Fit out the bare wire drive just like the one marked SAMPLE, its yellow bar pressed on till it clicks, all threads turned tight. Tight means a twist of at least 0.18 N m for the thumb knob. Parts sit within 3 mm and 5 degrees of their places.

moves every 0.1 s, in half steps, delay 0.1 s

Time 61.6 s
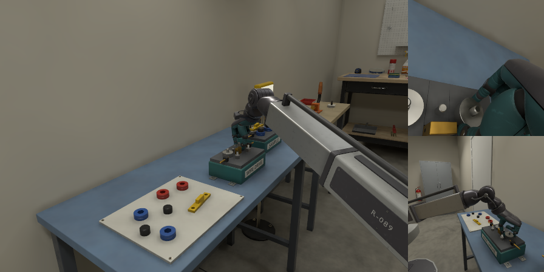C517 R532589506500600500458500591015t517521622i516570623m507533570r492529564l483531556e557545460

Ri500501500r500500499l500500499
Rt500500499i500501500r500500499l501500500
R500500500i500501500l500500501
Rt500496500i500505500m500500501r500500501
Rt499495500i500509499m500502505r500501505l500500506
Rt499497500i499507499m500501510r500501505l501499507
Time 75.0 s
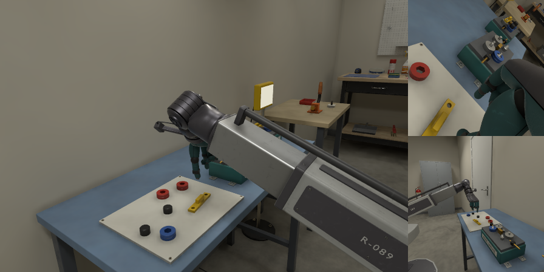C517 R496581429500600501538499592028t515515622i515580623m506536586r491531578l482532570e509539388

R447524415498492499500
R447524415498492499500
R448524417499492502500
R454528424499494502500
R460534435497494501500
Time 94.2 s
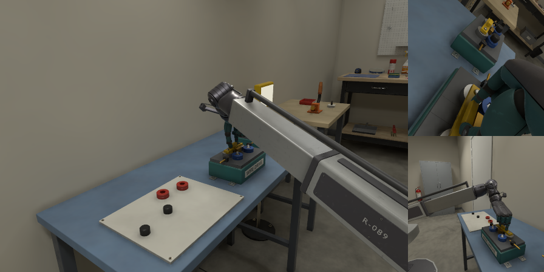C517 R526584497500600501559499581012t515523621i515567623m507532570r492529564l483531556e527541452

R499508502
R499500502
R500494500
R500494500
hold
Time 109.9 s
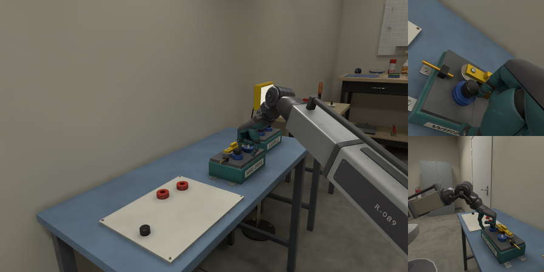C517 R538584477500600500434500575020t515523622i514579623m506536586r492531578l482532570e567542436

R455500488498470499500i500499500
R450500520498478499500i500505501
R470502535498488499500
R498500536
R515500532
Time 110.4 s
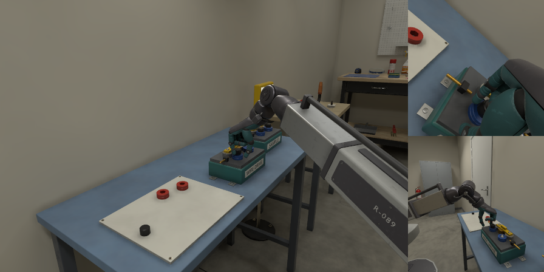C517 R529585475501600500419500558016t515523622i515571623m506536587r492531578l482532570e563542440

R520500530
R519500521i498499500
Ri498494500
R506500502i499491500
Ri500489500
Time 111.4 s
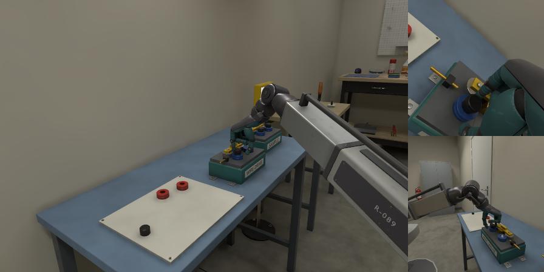C517 R531585481500600500419500558019t515523622i514578623m506536587r492531578l482532570e565542446

R511500500i502485499
R523500503i502484498
R536500496i502482498
R543500479
R530498459i503480498
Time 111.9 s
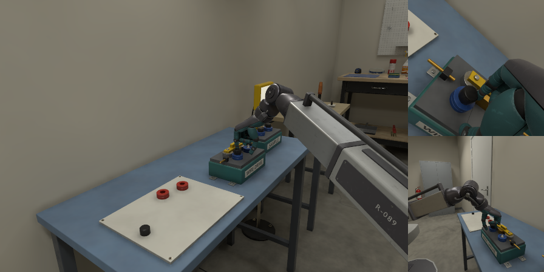C517 R536585482500600500419500559019t515523622i514576623m506536587r492531578l482532570e568542446

R496498442i502489498
R467500456i499507501
R445502492i499512502
R451502523i499511502
R479500535
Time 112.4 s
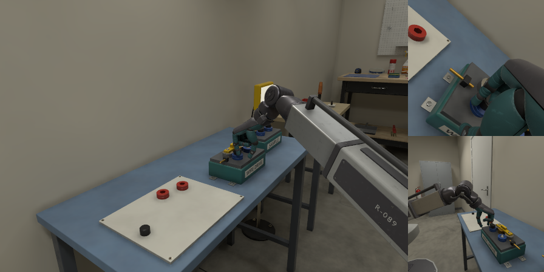C517 R531584473500600500419500559015t515523622i515569623m506536587r492531578l482532570e566542437

R505500535
R517500531i500501500
R526500531
R532500527i498497499
R538500512i498492499
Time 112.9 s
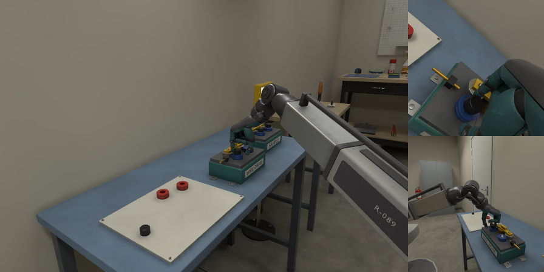C517 R532584481500600500419500558020t515523622i516580623m506536587r492531578l482532570e565542445

R546500489i499490499
R535500463i500489500
R499500441i501492500
R463500450i500499500
R441500486i500503500
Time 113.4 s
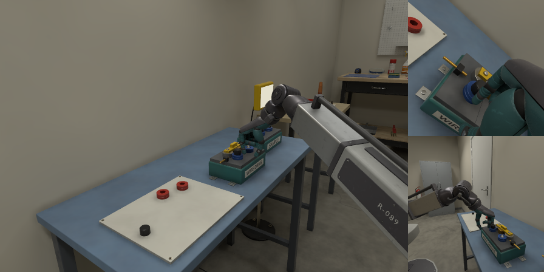C517 R537584473500600500419500559015t515523622i515568623m506536587r492531578l482532570e571542439

R448500520
R476500536
R504500536
R517500533i500501500
R524500530
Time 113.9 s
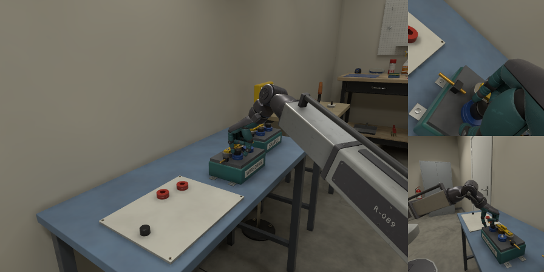C517 R529584478500600499419501558017t515523622i516574623m506536587r492531578l482532570e563542443

R534500523
R540500508i499494500
R548500488i500491500
R536500465i501489500
R499500441i501490500
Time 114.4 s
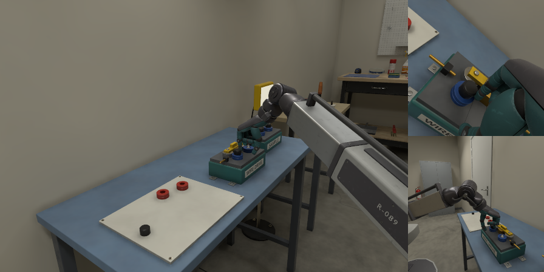C517 R538584480500600500419500559018t515523622i514574623m506536587r492531578l482532570e570542445

R463500448i500499500
R442500484i500502500
R448500520i500503500
R476502536
R503500538
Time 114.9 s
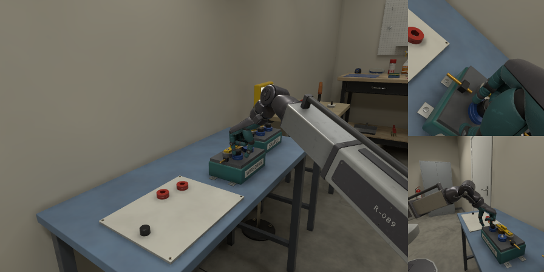C517 R529584475501600500419501559016t515523622i515571623m506536587r492531578l482532570e563542439

R517500533
R514500530
R501502524
R489504515i499495500
hold
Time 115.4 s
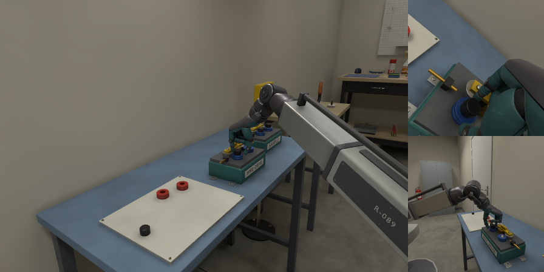C517 R530585482500600500419500558017t515523622i515573623m506536587r492531578l482532570e563542446

Ri500499500
Ri500501500
hold
Rt500503500i501493499
R499500502t500505500i501491499
Rt500505500
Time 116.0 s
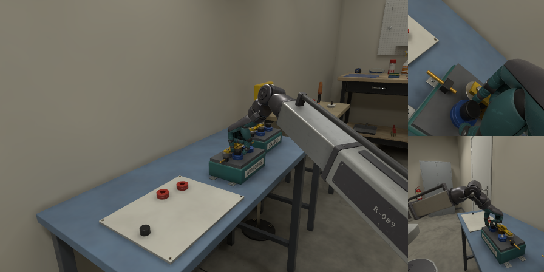C517 R529585482500600500419500559014t515524622i515569623m506536587r492531578l482532570e562542447

Rt500505500i500502500
Rt500504500
Rt500504500
Rt501507498i501493499r500500499
Rt503524490i504475493m500499496r500499496l501499497
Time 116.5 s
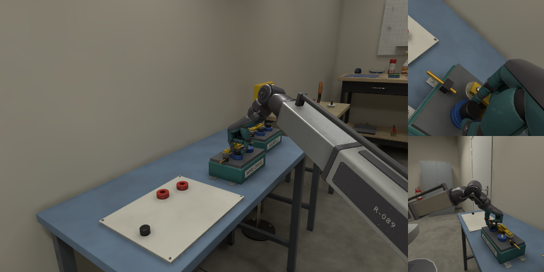C517 R529585482500600500419500559008t515529622i515570623m506536587r492531578l482532570e562542447

Rt504529486i505469490m500498496l502499496
Rt503526488i504473492m500498496r500499496
R500500500500520500500t503526488i504473491m500498496r500499496l502500496
R500500500500564500500t504528487i505470490m500498496r500499496l501499496
R498500499500598500500t505531484i505468488m500499496r500499496l501499496
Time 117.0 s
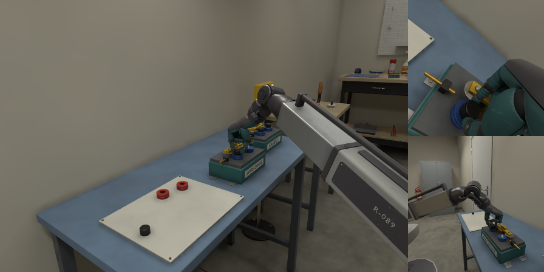C517 R529585482500600500426500567003t514532621i515566622m506534581r492530573l483531565e562542446

R498500499500610500500t506535481i507463485m500499496r500499496l501499496
R498500499503592499500t508539477i508459481m500499496r500499496l501500496
R497500501503550499500t509542473i509456477m500499496r500499496
Ri509456477m500499496r500499496l500500498
Rm500499496r500500496l500500498
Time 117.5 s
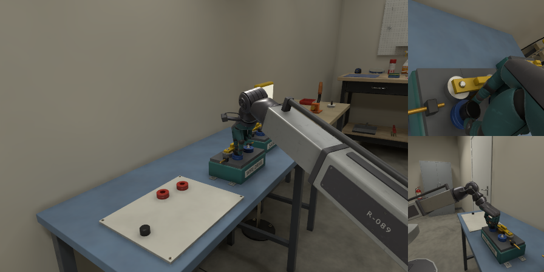C517 R529585482499600500487500599002t512532621i516565622m507532575r492528568l484530559e548543434

Rt511542473m500500496
R499500502500514500500
R497500501500544500500
R497500501498568499500m500500498r499501498l500501500
R497500503498576499500
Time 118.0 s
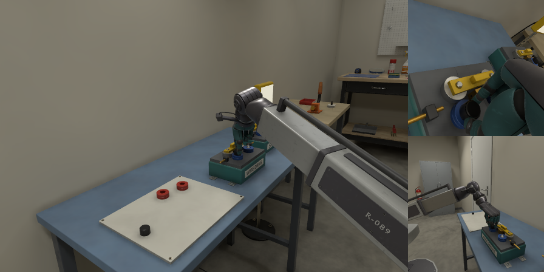C517 R529585482499600500508500600001t512533621i516566622m507532571r492528565l483530557e545543433

R497500503501562498500
R497500501501534498500
R499500502t515542473r500500498
hold
hold
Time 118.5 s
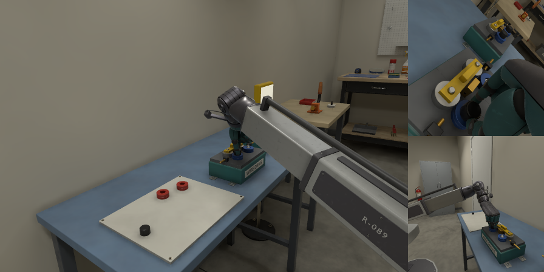C517 R528585482500600500542500591001t509533621i516565623m507532570r492529564l483531556e534542435

R499500502500524500500
R499500502500548500500
R497500503498556499500t516542472
R497498503498554499500
R497498503500536500500
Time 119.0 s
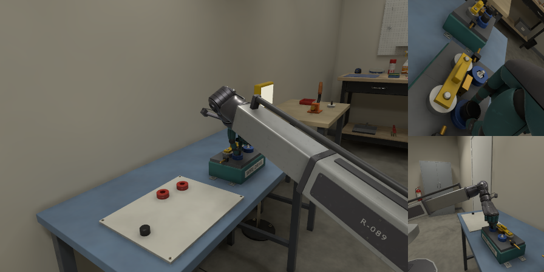C517 R528585482500600500567500574001t509533621i516565623m507532570r492529564l483531556e528542438

hold
Rt519541472
hold
R499498502498506499500
R498498504498534499500t520541472i509456478
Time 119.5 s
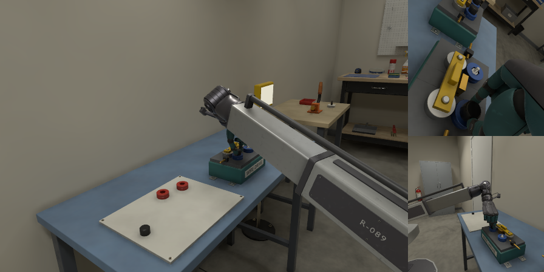C517 R528585482500600500575500566000t508533620i517566623m507532570r492529564l483531556e524542441

R498498504500560500500
R497498503500548500500
hold
R498498504t521541471i510456478
hold
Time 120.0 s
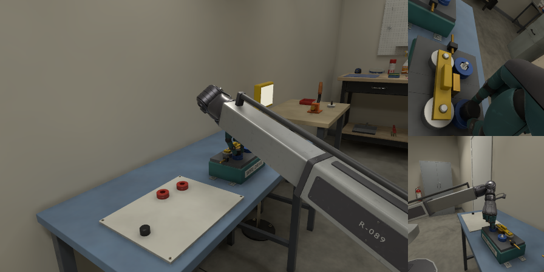C517 R528585482500600500591499542000t508534620i516566623m507532569r492529564l483531556e519542447

Rt517533482i507465486r500500499
R496496509t504512496i502488497
Rt497499500i501501500r499500500
R496494509t498499500r499500500
Rt500499500i501500500r500500499
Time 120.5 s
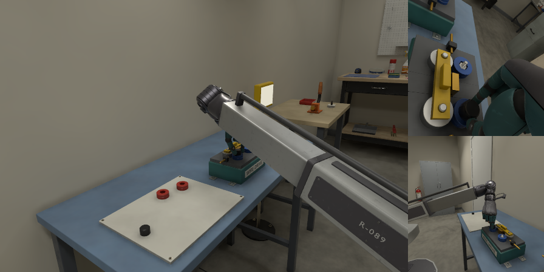C517 R528585481500600500591500541003t508533621i515568623m507532569r492529564l483531556e519542447

R500498504t501499500i500499500r500500499
Rt502498499i500502500m500500501r500500501l500500501
Rt504492500i500507500m500500503r500500503l500499504
Rt506488500i500510500m500502510r500499506l500499507
Rt505491501i499507500m500501508r500501508l500500505
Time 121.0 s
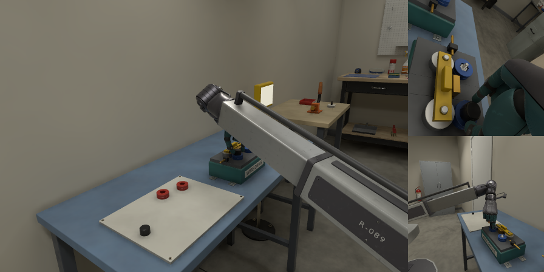C517 R528585482500600500591500541011t510527621i516573623m507532571r492529567l482531558e519541448

R500496500t503496501i499502500m500502509r500502507l500501508
R500474500t501500501m499503508r500501504l500501506
R497448497500498500500i500498500m500501503r499502505l500502507
R483438480500488500500t501501500i500497500m500501503r499501503l500501504
R466446457499476502500i500497500m500501503
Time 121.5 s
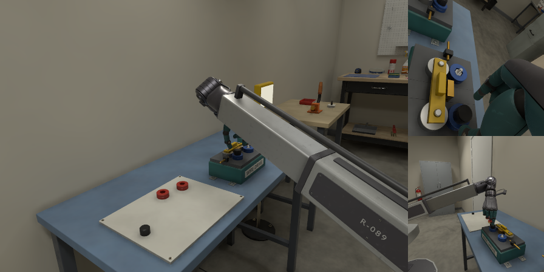C517 R527577481500600500591500543020t514521622i515577623m506535583r491531577l482532568e518536447

R448468437500466500500i500497500l500500502
R439492424500464500500
R434506420500464500500m500501501
R434512420499464502500
R434516420499464502500
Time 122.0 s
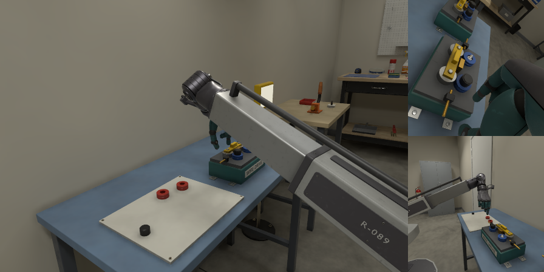C517 R512573463500600500573499568019t515521622i515574623m506536586r491531578l482532570e512531427

R434520420500464500500
R434522420500464500500
R434522420497464501500
R435522423497464501500
R435524423499464502500
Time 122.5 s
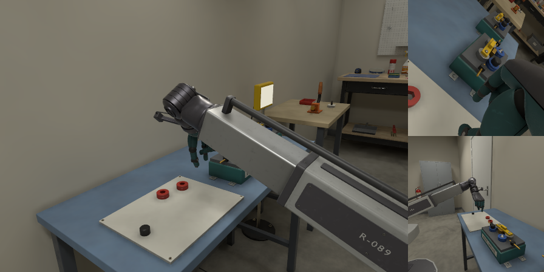C517 R495578441501600500547500588019t515521622i515574623m506536586r491531578l482532570e505536403

R436524421499464502500
R436522421499464502500
R433522422497464501500
R435522423497464501500
R435522423499462502500
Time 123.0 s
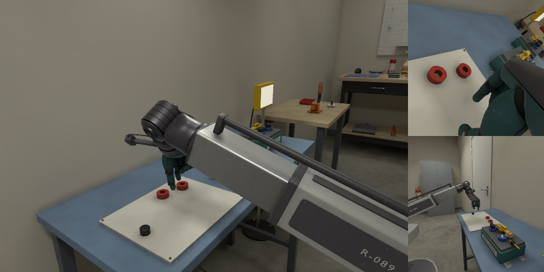C517 R477584419500600500516500599019t515521622i515574623m506536586r491531578l482532570e498541382

R437524424499464502500
R441528430499466502500
R448532439499470502500
R464542457498474499500
R481548479498478499500
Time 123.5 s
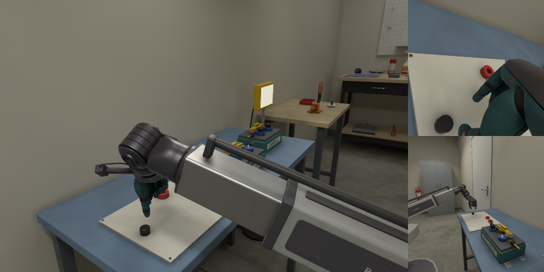C517 R462592400500600501485499599019t515521622i515574623m506536586r491531578l482532570e493548366

R493534495499486502500
R500514500
hold
hold
R501514503
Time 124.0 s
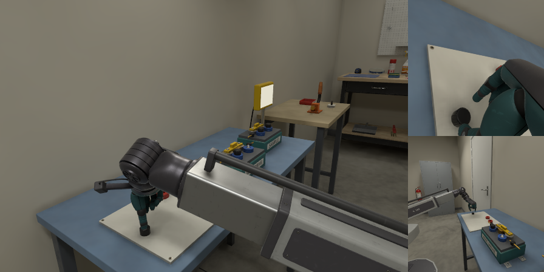C517 R460597398500600500477500597019t515521622i515574623m506536586r491531578l482532570e494554364

R501530503
R501534503
R501530503
R501516503
hold
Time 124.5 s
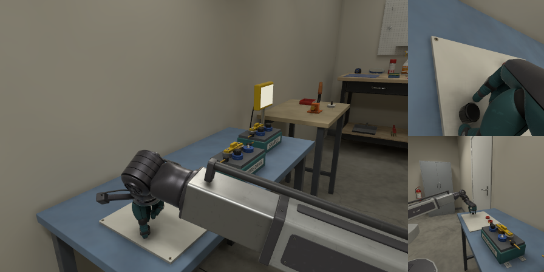C517 R460604398500600500477500597019t515521622i515574623m506536586r491531578l482532570e494559364

R501500503
hold
Rt500501500
Rt500504500i500496500
hold
Rt500504500i500496500
Rt500503500i500496500
Rt500503500i500496500
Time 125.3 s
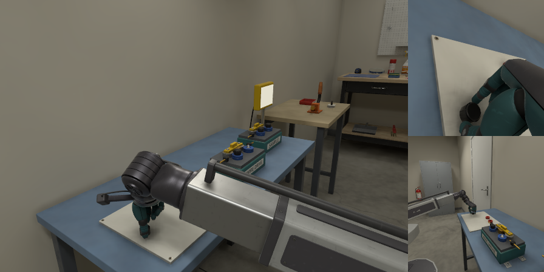C517 R460604398500600500477500597013t515525622i515570623m506536586r491531578l482532570e494559364

Rt500503500i500495499
Rt500504500i501495499
Rt500502500i500498500
Rt501508498i501492499m500499498r500500497l501500499
Rt501514495i502486497m500498496r501499496l502499496
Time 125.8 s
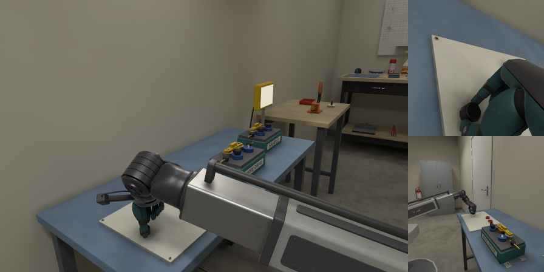C517 R460604398500600500477500597009t515527622i515566623m506537586r491531578l482532570e494559364

Rt501516494i502483496m500498496
R501496503t502517495i503482496m500498496r500499496l502500496
R503470503500498500500t502517495m500498496r500499496l502500496
R509444510500496500500m500499496r500499496l501499496
R524436530500492500500i502485496m500499496r500499496l501499496
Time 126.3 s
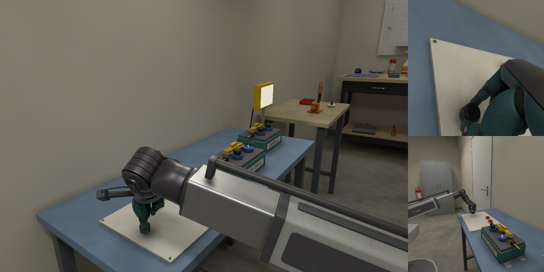C517 R461600398500600500476500597006t515527622i516563622m506533580r492530573l484531564e494557364

R541444552498486499500i501486496m500499496r500499496l500499496
R557456572498482499500m500499496r500499496
R564468581500482500500m500499496r500499496l500500498
R567474584500482500500m500499496r500499496l500501499
R568474585500482500500
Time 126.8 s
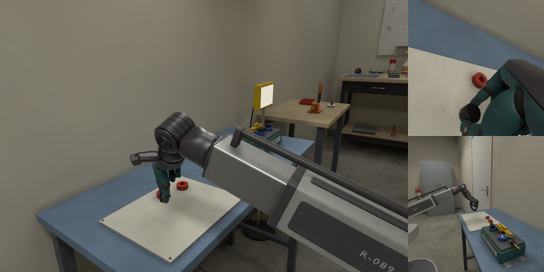C517 R473588414500600500463500593005t515527622i516563622m507532574r492528568l483530559e506546377

R568474585502482501500t503518494m500500497r500500497l500501499
R569474583502482501500
R567474582500482500500
R568474585500484500500
R568474585500484500500t503519494i502487497m500500499r500501498
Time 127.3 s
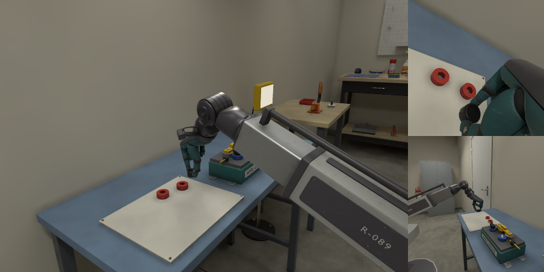C517 R491581437500600500448500585005t515527622i516563622m507532571r492528565l483531557e524541397

R568474585502482501500
R567476584502482501500
R567478584500482500500
R568484585500482500500
R570488586500482500500
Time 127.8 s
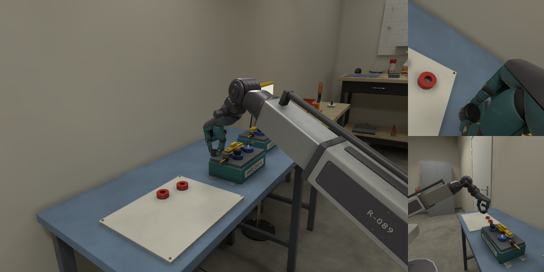C517 R508575459500600500434500575005t515527622i516563622m507532570r492529564l483531557e541535419

R570492586501482498500
R569496588501484498500
R568496585500484500500
R568496585500482500500
R567496582500482500500
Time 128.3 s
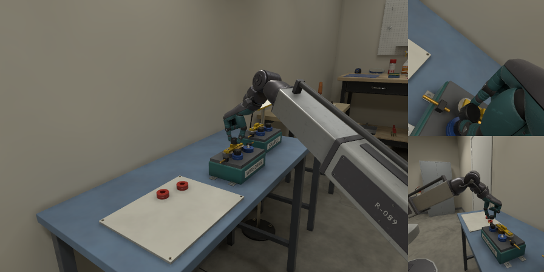C517 R526573482500600500423500564005t515527622i516563622m507532570r492529564l483531557e558532443

R561500578500484500500
R553512566500486500500
R539526551502488501500
R523536529502492501500
R510538513500496500500
